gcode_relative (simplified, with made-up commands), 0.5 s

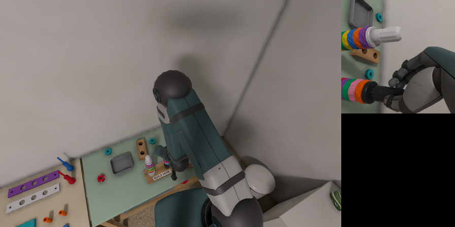R 424 142 250, 48 -28 -83, 50 86 0, 16, tips 15 29 124, 23 58 124, 7 63 125. Base. Camera 15 164 1083, 62 -8 -78, -12 -99 0

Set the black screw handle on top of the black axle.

G91 G1 X1.6 Y-0.6 Z0.4 A10.5 B16.7 C-19.9 S1.6
M100 (thumb) -0.1 0.1 0.2
M100 (index) 0.0 1.0 0.4
M100 (middle) 0.2 1.2 0.1
